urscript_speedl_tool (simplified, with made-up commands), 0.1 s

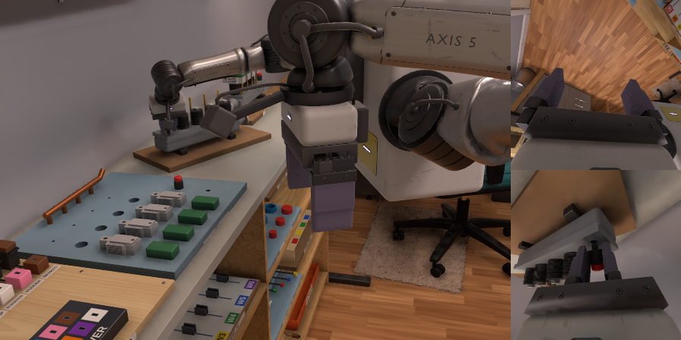R -280 463 1552, -15 89 43, -94 0 -33, 22. L 52 237 519, 0 100 0, -16 0 99, 94. Base. Camera 1476, -2 37 93, 100 5 0

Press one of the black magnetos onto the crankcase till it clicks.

right: speedl(in_tool([0.002, -0.001, 0.015, 0.00, 0.00, 0.00]), a=5)
right: rq_move(255)
left: speedl(in_tool([0.000, 0.000, 0.000, 0.00, 0.00, 0.00]), a=5)
left: rq_move(0)
set_base([0.000, 0.000, 0.00])
